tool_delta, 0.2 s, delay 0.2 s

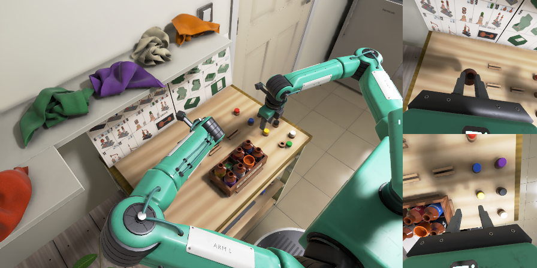R 249 825 697, -4 100 4, 73 0 68, 41. L -75 759 557, -39 82 42, 73 0 68, 22. Base. Camera 953, -2 79 62, 100 3 0

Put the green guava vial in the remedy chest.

R507541558499494500500 L453564441500500500490 B500500500
